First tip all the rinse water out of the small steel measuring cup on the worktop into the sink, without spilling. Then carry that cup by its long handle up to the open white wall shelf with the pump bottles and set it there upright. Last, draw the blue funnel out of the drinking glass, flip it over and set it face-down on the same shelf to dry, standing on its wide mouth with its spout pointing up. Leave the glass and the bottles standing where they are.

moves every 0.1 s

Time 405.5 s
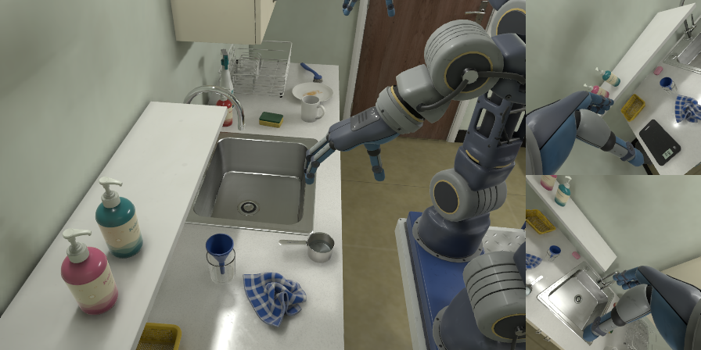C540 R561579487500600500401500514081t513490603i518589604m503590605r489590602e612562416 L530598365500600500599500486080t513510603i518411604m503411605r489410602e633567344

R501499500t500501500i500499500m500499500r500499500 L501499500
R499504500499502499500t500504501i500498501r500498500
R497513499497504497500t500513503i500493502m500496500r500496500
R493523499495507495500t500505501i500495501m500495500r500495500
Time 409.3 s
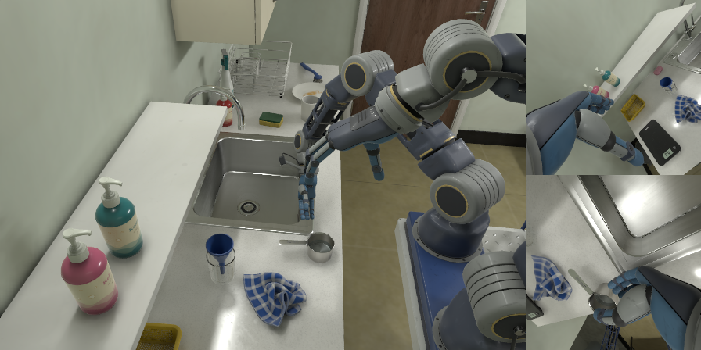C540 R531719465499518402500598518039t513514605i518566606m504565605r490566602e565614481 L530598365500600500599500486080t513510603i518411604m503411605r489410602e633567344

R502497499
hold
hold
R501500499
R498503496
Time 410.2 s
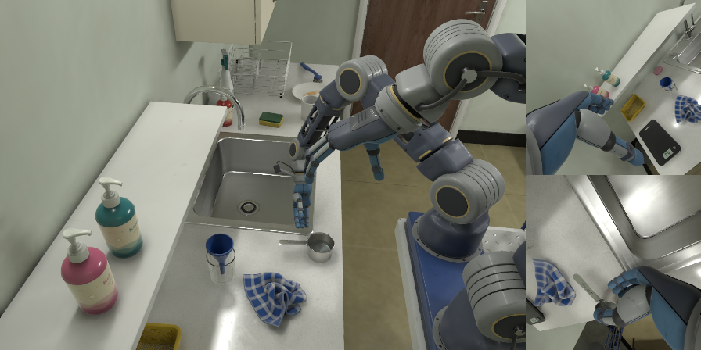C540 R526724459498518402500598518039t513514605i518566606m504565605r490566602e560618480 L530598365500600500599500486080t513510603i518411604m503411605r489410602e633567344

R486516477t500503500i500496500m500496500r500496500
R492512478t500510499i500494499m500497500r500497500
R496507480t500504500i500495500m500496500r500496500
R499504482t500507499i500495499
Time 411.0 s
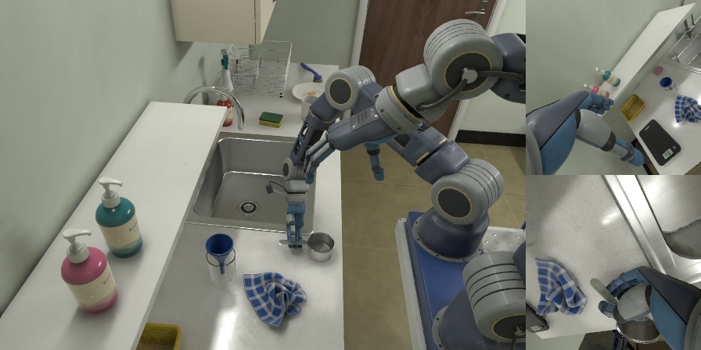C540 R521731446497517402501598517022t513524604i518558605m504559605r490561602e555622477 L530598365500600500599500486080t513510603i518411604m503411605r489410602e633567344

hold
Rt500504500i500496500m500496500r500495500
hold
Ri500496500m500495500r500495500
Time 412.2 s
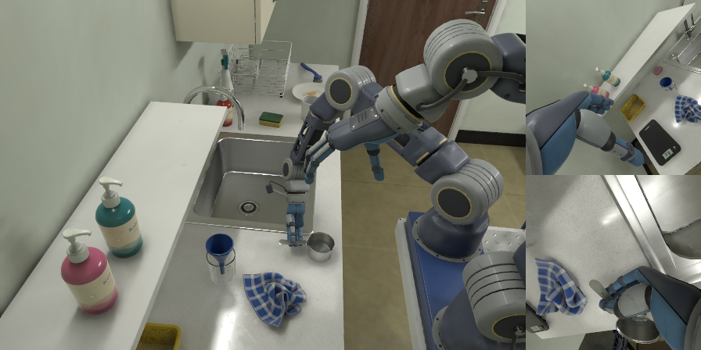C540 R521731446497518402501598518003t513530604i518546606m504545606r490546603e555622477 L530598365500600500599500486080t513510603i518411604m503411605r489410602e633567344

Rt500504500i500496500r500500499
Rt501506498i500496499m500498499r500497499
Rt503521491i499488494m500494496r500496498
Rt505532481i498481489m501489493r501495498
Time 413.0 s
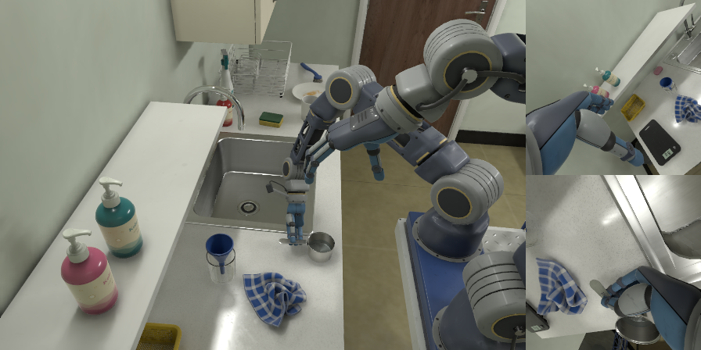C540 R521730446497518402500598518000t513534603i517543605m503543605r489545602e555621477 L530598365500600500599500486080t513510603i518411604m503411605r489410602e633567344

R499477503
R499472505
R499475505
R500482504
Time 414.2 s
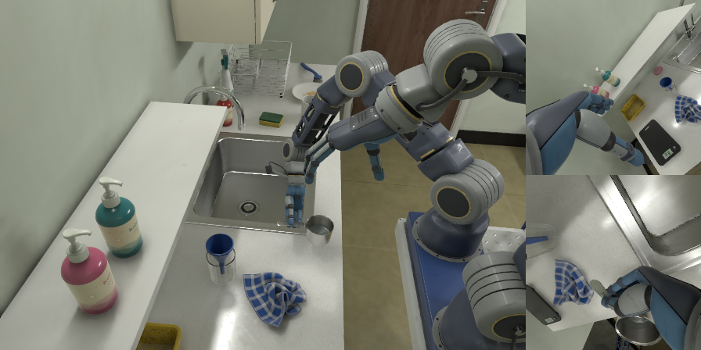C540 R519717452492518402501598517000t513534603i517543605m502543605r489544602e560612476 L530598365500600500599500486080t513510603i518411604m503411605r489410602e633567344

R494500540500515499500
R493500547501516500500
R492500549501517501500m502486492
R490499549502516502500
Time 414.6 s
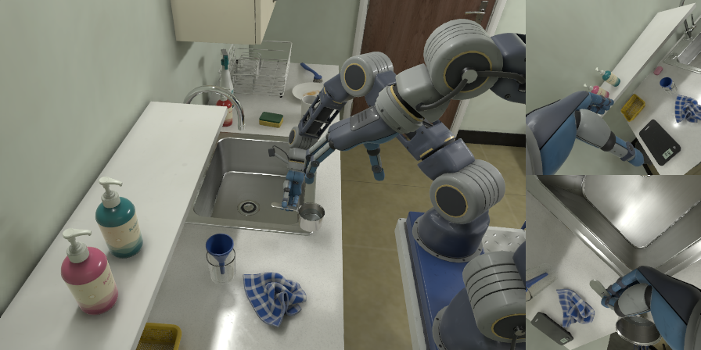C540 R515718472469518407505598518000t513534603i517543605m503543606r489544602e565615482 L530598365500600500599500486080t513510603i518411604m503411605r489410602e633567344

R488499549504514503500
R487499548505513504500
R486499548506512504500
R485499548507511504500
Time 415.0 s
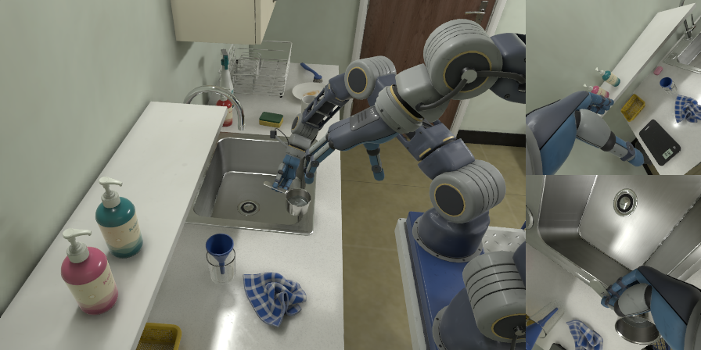C540 R509718495450522417504597524000t513534603i517543605m504543606r489545602e569621487 L530598365500600500599500486080t513510603i518411604m503411605r489410602e633567344

R485499548508510505500
R485498547510510505500
R485498545511510505500
R487498539513509504500
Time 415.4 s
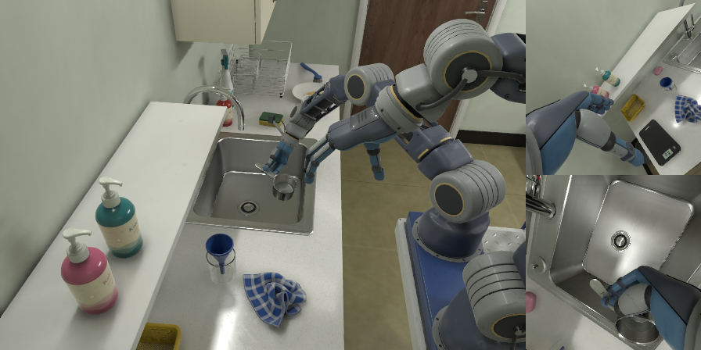C540 R501718517436529429501593537000t513535603i517543605m504543606r489544602e570627490 L530598365500600500599500486080t513510603i518411604m503411605r489410602e633567344

R491497531515508503500
R494496521517507502500
R497496513517507501500
R500496504517506499500
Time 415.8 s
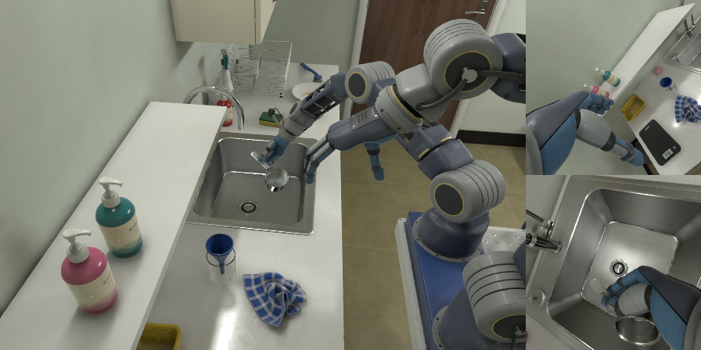C540 R498718528428543446504581559000t513535603i517543605m504543606r489544602e570623489 L530598365500600500599500486080t513510603i518411604m503411605r489410602e633567344

R502496498518504498500
R502496495517504498500
R503496494517504498500t505532480m501486491r501494497
R503496493517504497500
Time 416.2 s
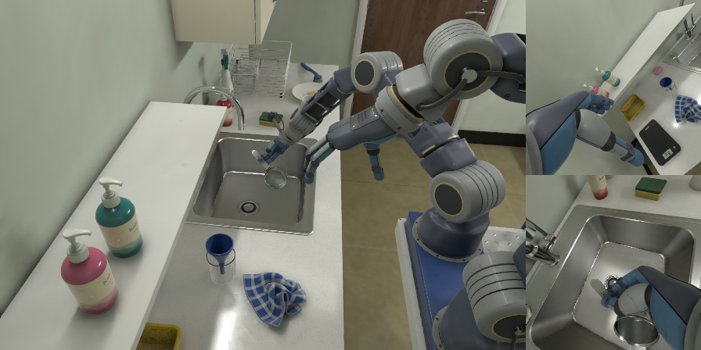C540 R498717527426557464510562578000t513535603i517543605m504543606r489544602e573615487 L530598365500600500599500486080t513510603i518411604m503411605r489410602e633567344

R502496492516504496500
R501495492515504495500
R501495492515503495500
R500495491514503495500
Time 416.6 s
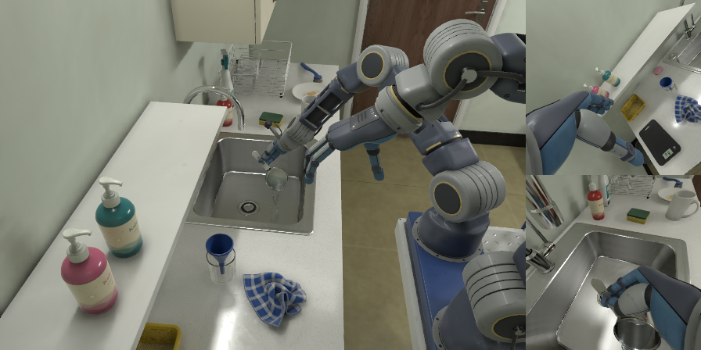C540 R498716525430569483518541589000t513535603i517543605m502543605r490543601e575612486 L530598365500600500599500486080t513510603i518411604m503411605r489410602e633567344

R500495492514504495500
R500495491514504495500
R500495490513504495500
R499495490513504494500
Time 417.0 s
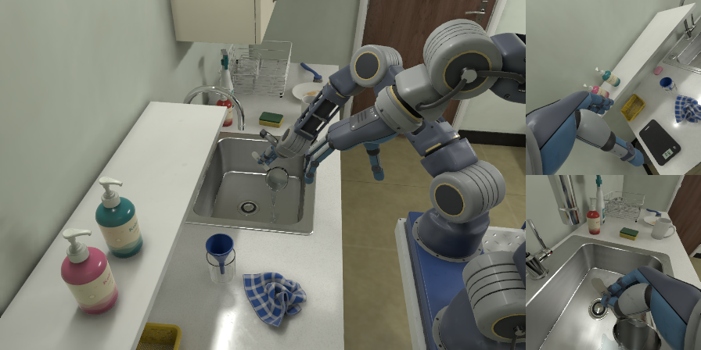C540 R498715522435576502526520594000t513535603i517543605m502542605r490542601e569610481 L530598365500600500599500486080t513510603i518411604m503411605r489410602e633567344

R498496490514503494500
R498496489514503494500t503532480i498477487r501497499
R498497489514503494500
R496497489514502493500
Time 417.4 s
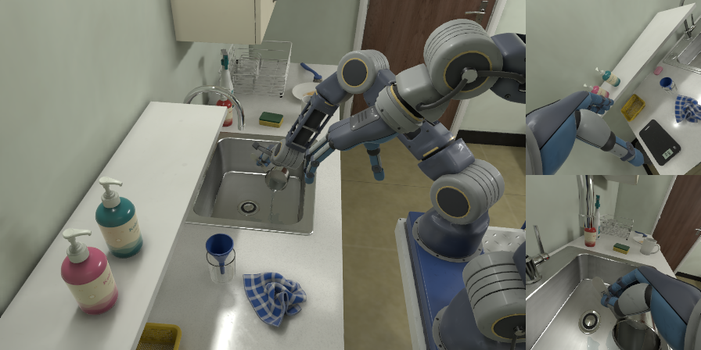C540 R497713518443579522531497595000t513535603i518544605m502542605r490542601e559610474 L530598365500600500599500486080t513510603i518411604m503411605r489410602e633567344

R496498489514502493500
R496499488515502493500e478512485
R495500487515501493500
R494500486515501492500
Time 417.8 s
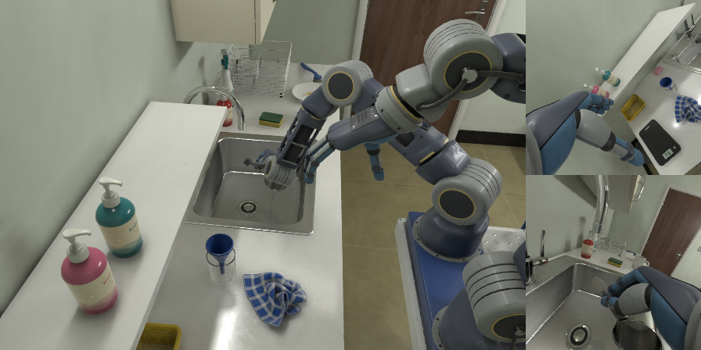C540 R495713513452578541532472591000t513535603i518544605m502542605r490541601e549615467 L530598365500600500599500486080t513510603i518411604m503411605r489410602e633567344

R494500486515501492500
R494501486515500492500
R494501487515500492500
R495500489513500493500
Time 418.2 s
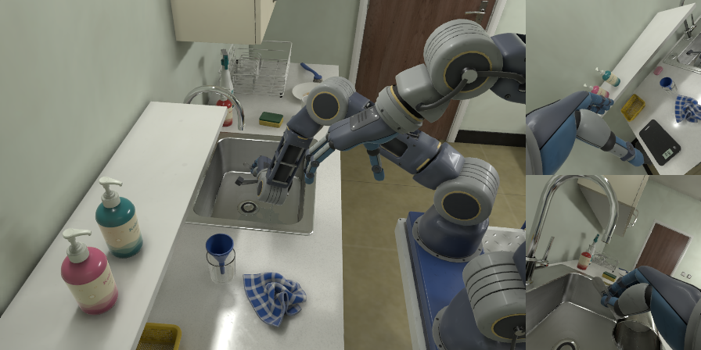C540 R492714508462572558527448581000t514535603i518544605m502542605r490541601e540622458 L530598365500600500599500486080t513510603i518411604m503411605r489410602e633567344

R497500491510500495500
R499500495506500497500
hold
Ri498476486r500499500
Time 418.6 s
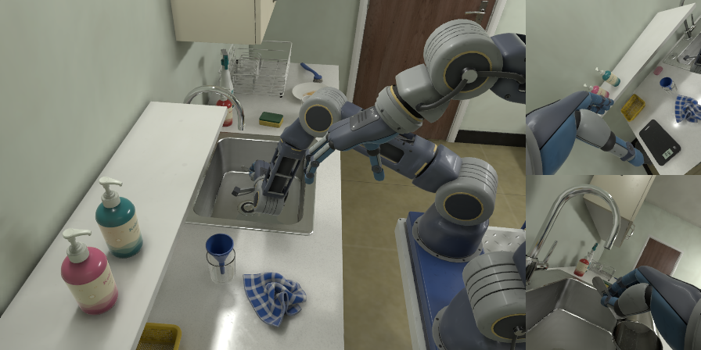C540 R491714506466568565524439576000t514535603i518544606m503542605r490541601e536626454 L530598365500600500599500486080t513510603i518411604m503411605r489410602e633567344

hold
hold
R503494504496500503500
R505490508491500505500
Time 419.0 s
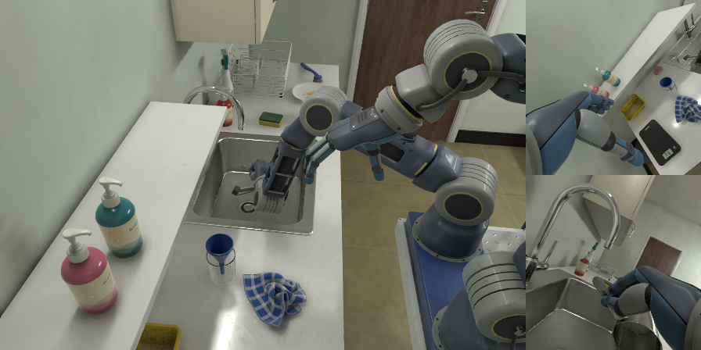C540 R491713507464569563525442577000t514535603i517544605m503542605r490541601e537624455 L530598365500600500599500486080t513510603i518411604m503411605r489410602e633567344

R507488511487500507500
R508486512485500508500
R508484513484500508500t501532481r500498499e528473520
R507483512484500509500
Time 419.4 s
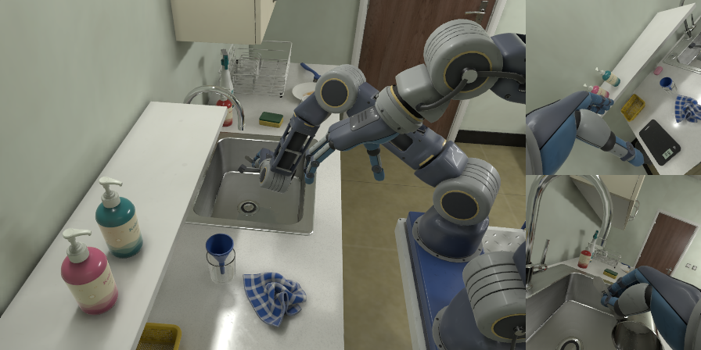C540 R494708512456576548531463588000t513535603i517544605m503542605r490541601e547613463 L530598365500600500599500486080t513510603i518411604m503411605r489410602e633567344

R506481510484501509500
R504479507485501509500
R502476504486502510500
R499473500486502511500
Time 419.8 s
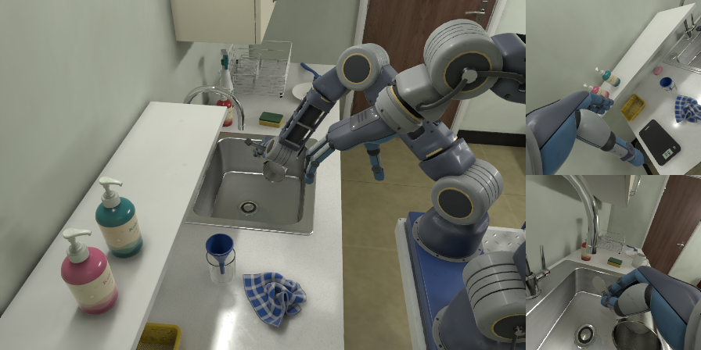C540 R495699514445578531536489592000t513535603i517544605m502542605r490541601e559602467 L530598365500600500599500486080t513510603i518411604m503411605r489410602e633567344

R496469495486503511500
R494466492487504511500
R491464489488505511500
R489462487488506512500e517480491
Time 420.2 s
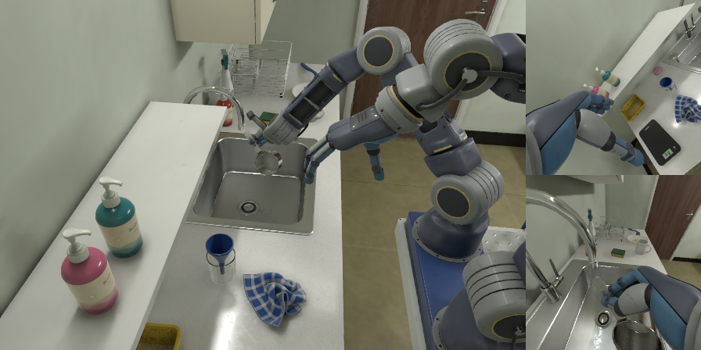C540 R491685511433572520542514590000t513535603i517544605m502542605r490541601e568591464 L530598365500600500599500486080t513510603i518411604m503411605r489410602e633567344

R490459487488506512500e518481491
R492458488488505512500e519481490
R493457488489505512500e519482489
R494456489489505513500
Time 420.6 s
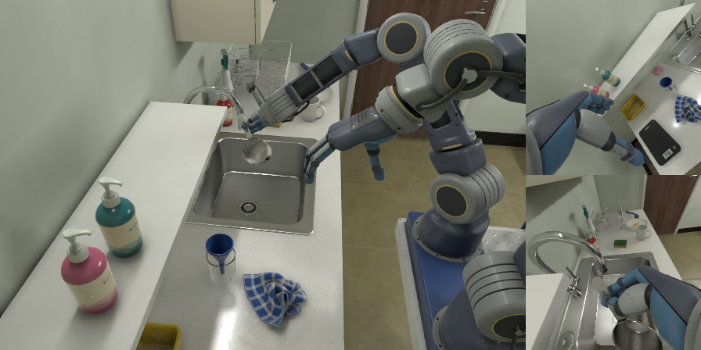C540 R486666505422561514544538581000t513535603i517544605m502542605r490541601e576583459 L530598365500600500599500486080t513510603i518411604m503411605r489410602e633567344

R495456489489505513500i498475485m502487491r500499500
R497455491489505513500
R498456492489505513500
R497458492489504513500
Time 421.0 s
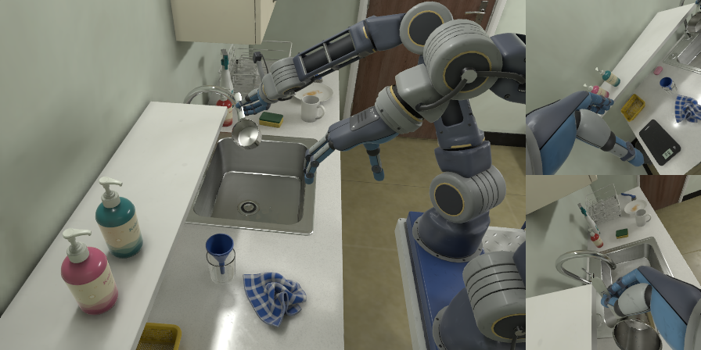C540 R484646501412545512540560570000t513534604i518544605m504542605r490542602e585576454 L530598365500600500599500486080t513510603i518411604m503411605r489410602e633567344

R494463494489504513500
R489469496488504513500i498476486m501488492r500497499
R483478498487504512500
R478486499487503511500
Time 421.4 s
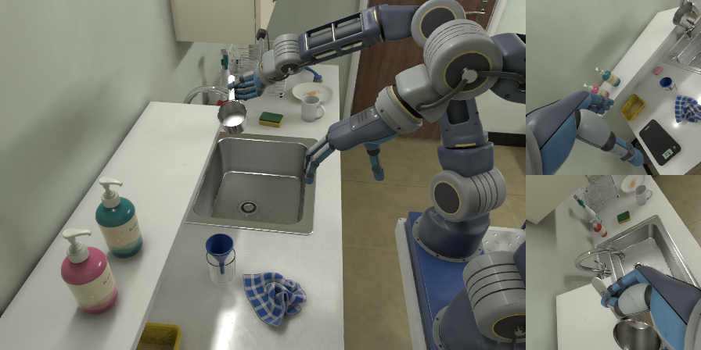C540 R478632499405529511531578554000t513534604i517544605m503542605r489541602e588576455 L530598365500600500599500486080t513510603i518411604m503411605r489410602e633567344

R471496501487503511500
R465505503486503511500
R462512505486503510500
R462515505487502509500
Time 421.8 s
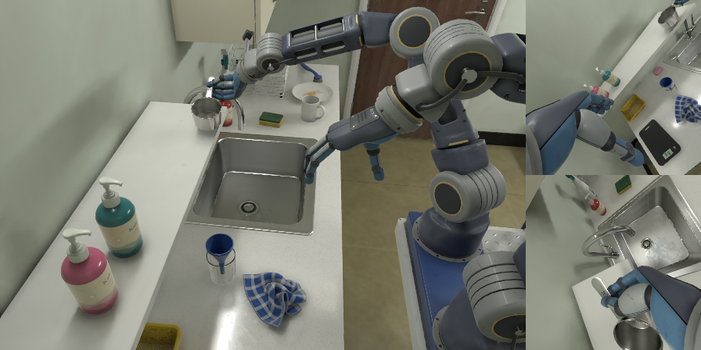C540 R462634501402516511519592535000t513534604i517544605m503542605r489541602e580585465 L530598365500600500599500486080t513510603i518411604m503411605r489410602e633567344

R470518504491501507500
R480520502495501504500
R491517501
R498512499
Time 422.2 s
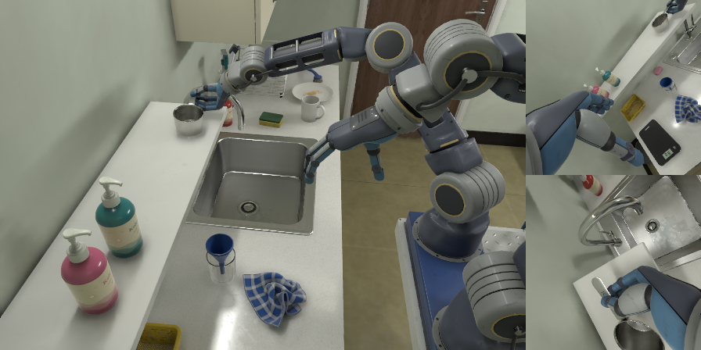C540 R452642503401510511513596526000t513534604i517544605m503542604r489540602e571594470 L530598365500600500599500486080t513510603i518411604m503411605r489410602e633567344

R501506499
Rt500532481i498475485
Rm501489493r501496498
hold
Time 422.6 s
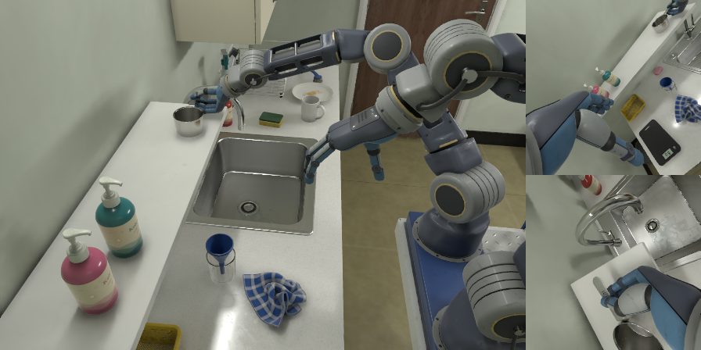C540 R452644503401511511513596526000t513534604i517544605m503541604r490539601e571595470 L530598365500600500599500486080t513510603i518411604m503411605r489410602e633567344

hold
Rt500532480m500490494
hold
hold
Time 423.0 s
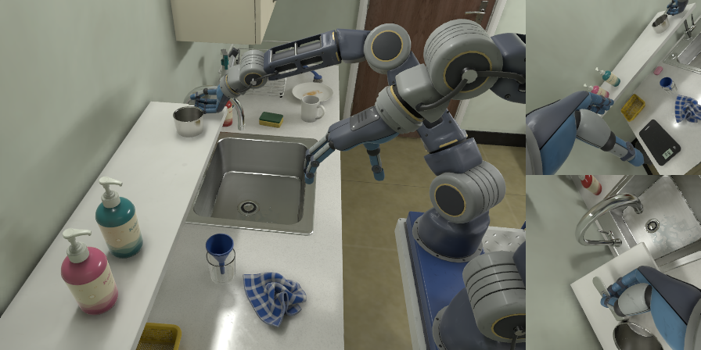C540 R452644503401511511513596526000t513534604i517544605m505541604r490538601e571595470 L530598365500600500599500486080t513510603i518411604m503411605r489410602e633567344

Rm499492495
hold
hold
Rt499519491i499485493m500495497r500499499 L497505503502499501500
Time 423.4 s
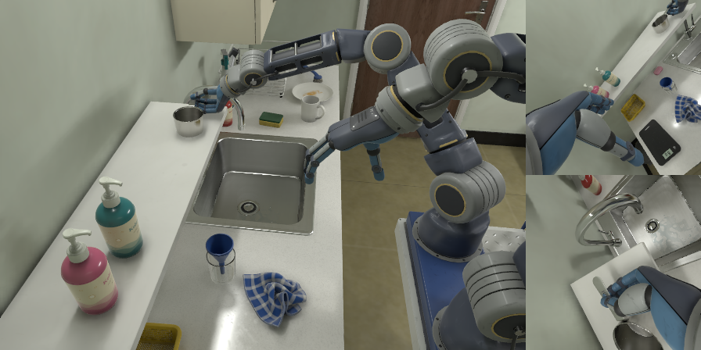C540 R452644503401511511513596526000t513534604i517544605m504541604r490538601e571595470 L530598365500600500599500486080t513510603i518411604m503411605r489410602e633567344

Rt500502500i500499500m501499500r500499500 L492511507505497503500
Rt500498500i500502500m501502500r500502500 L485519512508495504500
Rt500496500i501504500m501504500r500504500 L479526517511493506500
Rt499492499i500510499m501510500r500513500 L475531521512492507500
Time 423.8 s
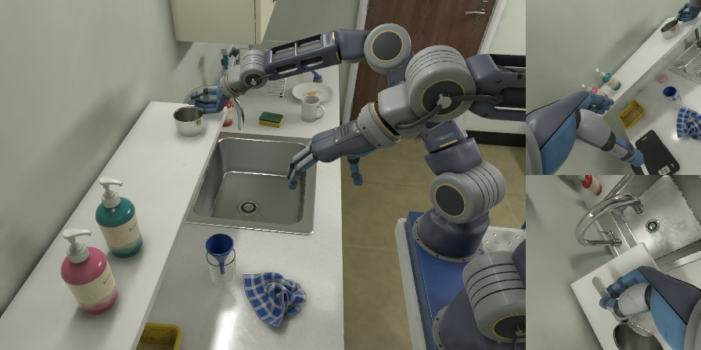C540 R452644503401511511513596526001t514531604i517546606m505544605r490540601e571595470 L522606371494599511600507494080t513510603i518411604m503410605r489410602e631566345

Rt499485500i500517500m500514501r500515501 L474533522513492507500
Rt499490500i500513499m499512500r500515501 L473533522514492508500
R502499500t499496501i500505500m499506500 L474534522515492508500
R509499499t500498500i500501500m498504500r500506500 L475535521515492507500
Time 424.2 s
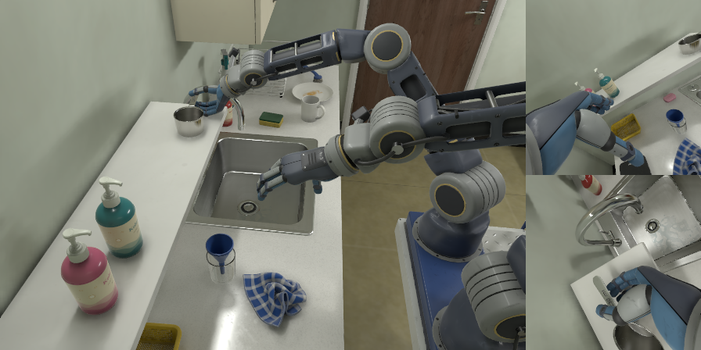C540 R452644503401511511513596526027t513520604i517561605m505557605r490557602e571594470 L510621382481593530598517509080t513510603i518411604m503410605r489410602e621564348

R516499498t500496500i500502500m499505500r500506500 L476536520515493506500
R524498499m499505500 L477536519516494506500
R531497502t500495500i500504500m499506500r500506500 L477537518516495506500
R537495508t500495500i500505500m500505500r500505500 L478537517516496506500
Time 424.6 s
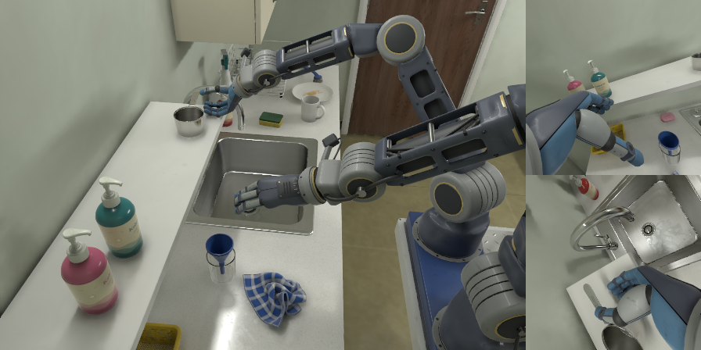C540 R462643503401510511513596526034t513516604i517563605m504563605r489563602e579589469 L498638392470582549595521523080t513510603i518411604m503410605r489410602e602562350

R540494515t500494500i500506500m500505500r500506500 L480537516517497506500
R541493520t500493500i500507500m500507500r500507500 L482538515517498505500
R542492521m500505500r500505500 L483538515517498504500
R539492520t500493500i500507500m500507500r500507500 L484538513517499504500e432524502
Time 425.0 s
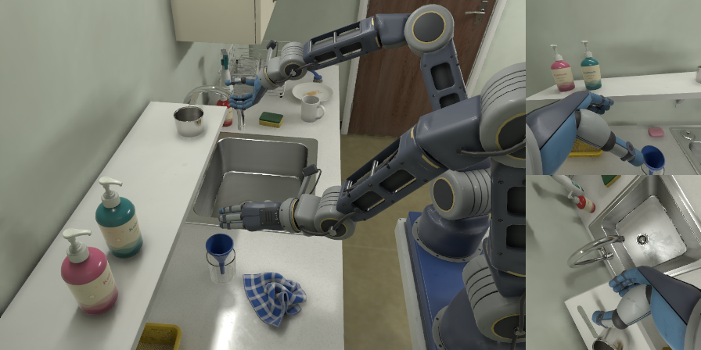C540 R480641511401510512513596526049t512509604i518570605m503570605r489571602e595585472 L489654400463565567593520532080t513510603i518411604m503410605r489410602e575567354

R535493518i500504500r500504500 L485538511518499505500
R526495513t500495500i500505500m500505500r500505500 L486539509518499504500
R517496508 L489541509517499504500
R508497503 L491541506517498504500
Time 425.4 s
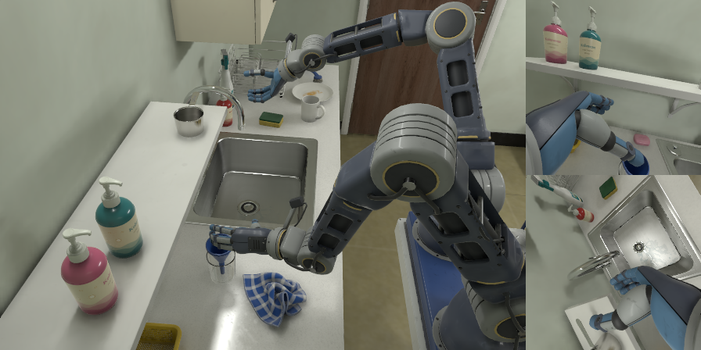C540 R491639517401511511513596526060t512503604i518576605m503576605r489576602e607586475 L483672405459543581591516538080t513510603i518411604m503410605r489410602e545584354

R503499501 L493542504518498503500
L496543501518499502500
L499545499517499502500
L501544498517498502500
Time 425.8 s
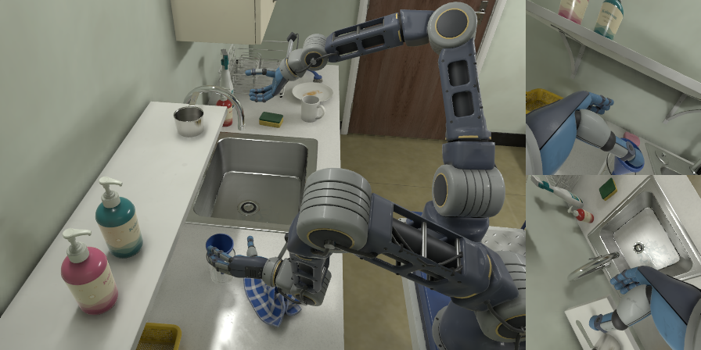C540 R492639517401511511513596526061t512503604i518577605m503576605r489577602e607586476 L480691407456518588590508543080t513510603i518411604m503410605r489410602e524610353

L502540497516498502500
L502531497512499501500
L501520498508499500500
L501509499
